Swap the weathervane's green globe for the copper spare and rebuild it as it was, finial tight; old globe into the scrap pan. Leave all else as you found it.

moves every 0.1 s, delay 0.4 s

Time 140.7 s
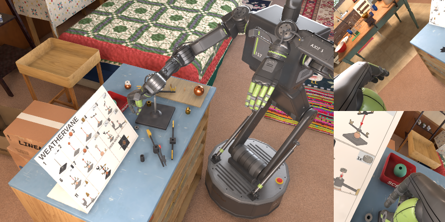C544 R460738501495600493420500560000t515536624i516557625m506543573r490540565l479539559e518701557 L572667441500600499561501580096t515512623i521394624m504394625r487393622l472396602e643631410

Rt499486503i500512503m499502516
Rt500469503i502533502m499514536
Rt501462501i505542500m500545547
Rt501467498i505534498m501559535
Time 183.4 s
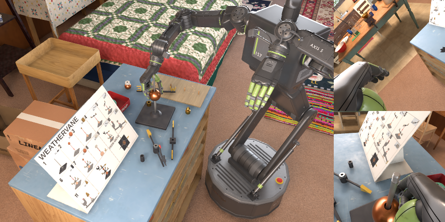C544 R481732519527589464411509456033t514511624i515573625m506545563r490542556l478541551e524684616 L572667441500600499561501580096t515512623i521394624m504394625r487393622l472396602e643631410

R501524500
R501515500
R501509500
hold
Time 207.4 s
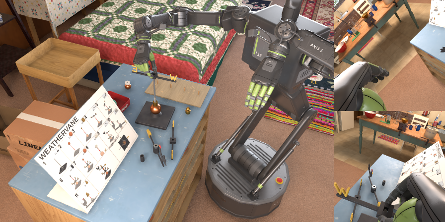C544 R481700519534592479463493407013t517526624i515563625m506545562r490543556l478541551e517677608 L572667441500600499561501580096t515512623i521394624m504394625r487393622l472396602e643631410

R502540500500499500500t499523493
R501540499i503486495
R501545500t499515495
R501556502502499499500e505514501
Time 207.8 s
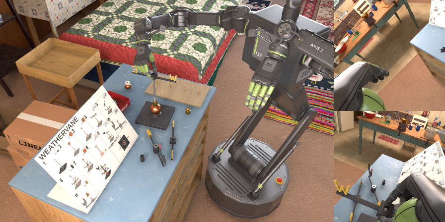C544 R481704519533592479463492407012t517527624i515562625m506545562r490543556l478541551e518680609 L572667442500600499561501580096t515512623i521394624m504394625r487393622l472396602e643631410

R501564502
R497534501t497513496i500488495
R497521503t496512496
R498515503
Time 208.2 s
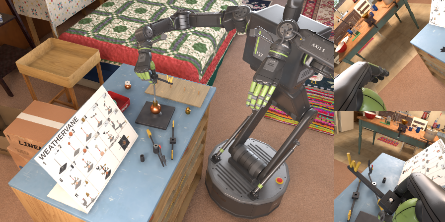C544 R482717518532592480464492407000t520536622i519551622m507545559r490543556l478542551e519684609 L574667441499600499560501580096t515512623i521394624m504394625r487393622l472396602e643631410

R498515502t496513495i503488495
R497512502i503487494
R497511503t496513495
Ri502486494
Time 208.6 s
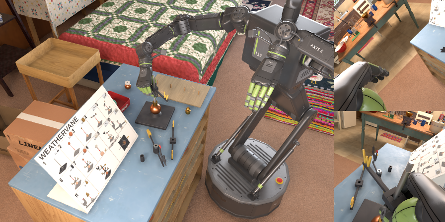C544 R482732518534592479465492407000t522540621i517549622m506545562r490543556l478541551e520688608 L572667441500600499561501580096t515512623i521394624m504394625r487393622l472396602e643631410

R498505503
Rt494513495i503485493
Rt494514494i500484492
R501498501500500500500t494515494
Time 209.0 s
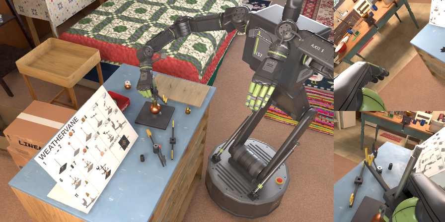C544 R482736518534591478465491407000t524543621i517550623m506545562r490543556l478541551e521690608 L572667441500600499561501580096t515512623i521394624m504394625r487393622l472396602e643631410

hold
hold
hold
Rt496512495i502486493
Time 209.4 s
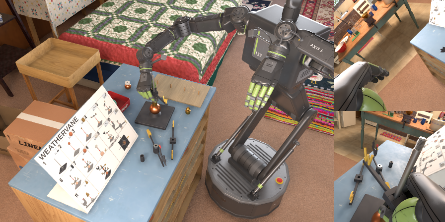C544 R482738518534592479465492407000t523541622i517550623m506545563r490543556l478541551e521690608 L572667441500600499561501580096t515512623i521394624m504394625r487393622l472396602e643631410

R499499501t498505498i501494497
R498498501t500499500i499501500
R499498501500500502500t499497500i497503500
Rt499495500i499505500
Rt495483501i498518501m500499504r500498503l500499503
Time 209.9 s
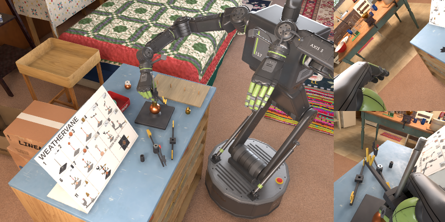C544 R482738518535591479465492407000t523541622i518550623m506545563r490543556l478541551e521690608 L572667441500600499561501580096t515512623i521394624m504394625r487393622l472396602e643631410

Rt493472502i498529501m500499505r500499503
Rt492473501i498523501m500499510r500498506l501498506
Rt495488501i499511501m500500508r500499504l500499504
Rt498500500m500501508l500500502
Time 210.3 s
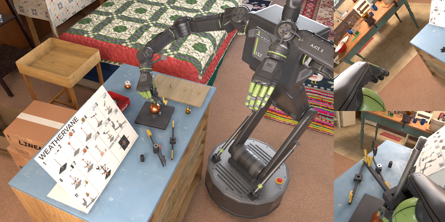C544 R482738518533592479465492407000t523537622i517554624m506545563r490543556l478541551e521690608 L572667441500600499561501580096t515512623i521394624m504394625r487393622l472396602e643631410

Ri500499500m500501508r500500502l500500502
Rr500500502
Rm499500507r500500502
R503501499r500500502l501500502
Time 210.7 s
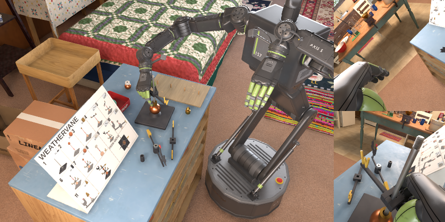C544 R481738519533592479465491407035t515511624i515580625m506544572r490541562l478539556e521690608 L572667441500600499561501580096t515512623i521394624m504394625r487393622l472396602e643631410

R503501499
hold
R503499499500500500500m500500503r500499501
R503499500
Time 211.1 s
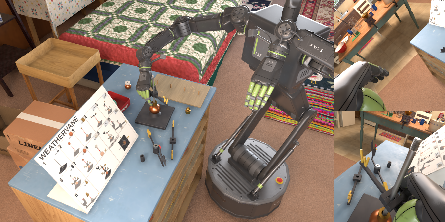C544 R481737519533592479465491407031t515515624i515578625m506544575r490541564l478539558e521690608 L572667442500600499561501580096t515512623i521394624m504394625r487393622l472396602e643631410

Rm501500502
R502499501m501500500
R502499501
R501499501m500500499
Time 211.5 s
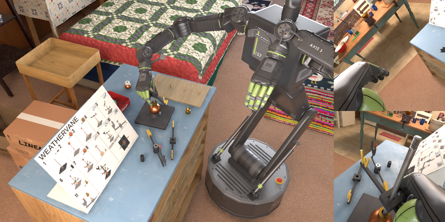C544 R481738519533592479465492407031t515515624i515579625m505544580r490541566l479539559e521690608 L572667441500600499561501580096t515512623i521394624m504394625r487393622l472396602e643631410

R501499502m500500498
R501499502m500500497
R500498502m500500497
R500498502m500500496
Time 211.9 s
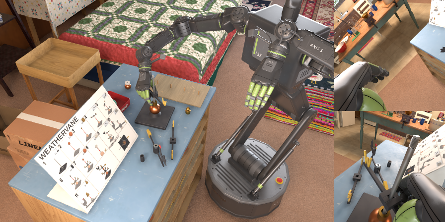C544 R481738520534592479465492407031t515515624i515579625m506543580r490540566l479539559e521690608 L572667441500600499561501580096t515512623i521394624m504394625r487393622l472396602e643631410

R500498502m500500496
Rm500500496
Rm500500497
Rm500500499
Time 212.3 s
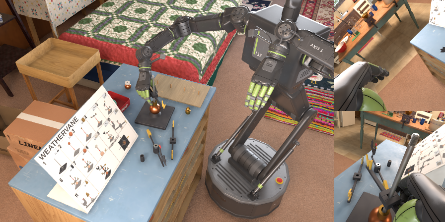C544 R481738520533592479465492407031t515515624i515579625m506544577r490540566l479539559e521690609 L572667441500600499560501580096t515512623i521394624m504394625r487393622l472396602e643631410

Rm500500501
hold
hold
hold
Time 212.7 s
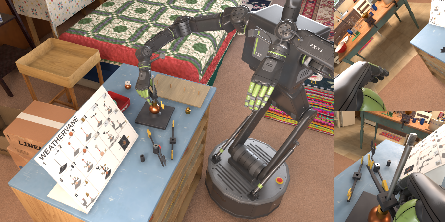C544 R480738521533592479465492407031t515515624i515579625m506544573r490540566l479539559e521690609 L572667441500600499561501580096t515512623i521394624m504394625r487393622l472396602e643631410

R501499499
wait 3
R501496501500503500500t500502500i500498500
R501494501500506500500t500509499i501491499m500500499r500500499l500500499
R501493501500509500500t501518497i502483497m500500497r500500497l500500497
